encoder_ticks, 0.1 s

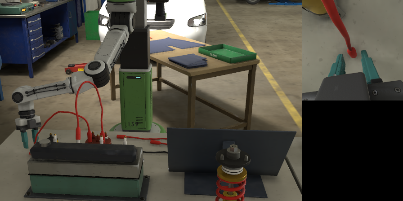R joints 4 63 93 72 -51 -83 -130, 741 -358 811, 22 9 -97, 74 -66 11, 36. Torso joints 484. Base. Camera 2138 318 1578, -93 -9 -36, -9 100 -1
2093,2770,3103,2869,1463,1107,568,36,484,0,0,2048

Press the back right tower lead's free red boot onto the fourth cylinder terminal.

2093,2763,3117,2847,1466,1137,574,36,484,0,0,2048
